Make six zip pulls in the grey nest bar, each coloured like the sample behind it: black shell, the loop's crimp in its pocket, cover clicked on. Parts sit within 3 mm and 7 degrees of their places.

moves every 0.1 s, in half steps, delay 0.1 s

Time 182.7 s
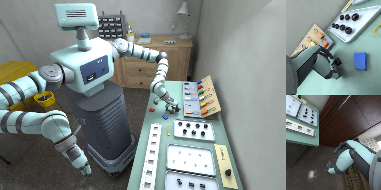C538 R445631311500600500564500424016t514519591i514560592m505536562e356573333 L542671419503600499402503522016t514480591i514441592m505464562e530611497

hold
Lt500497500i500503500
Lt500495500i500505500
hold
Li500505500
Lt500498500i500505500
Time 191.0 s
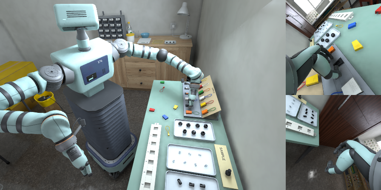C538 R445631311500600500564500424016t514519591i514560592m505536562e356573333 L570664428492600500519501598016t514481590i514441592m505464562e531607502

L447432498499504496500e503456538
L418454498499506496500e499466545
L397480495500506498500
L389492495500506500500
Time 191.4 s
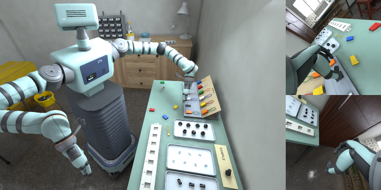C538 R445631312500600500564500424016t514519591i514560592m505536562e356573333 L556653427496600501522500598018t514482590i514440592m505464562e532598511

L387496495500506498500
L387498495498506498500
L387498493498506498500
L391502495500506498500
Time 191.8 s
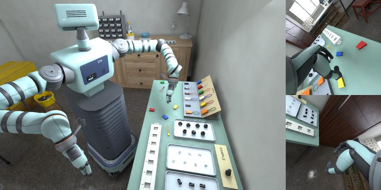C538 R445631311500600500564500424016t514519591i514560592m505536562e356573333 L532652426498600500526500597018t514482590i514440592m505464562e530595518

L399508495
L422520497500504500500
L449532500
L476534501498502500500
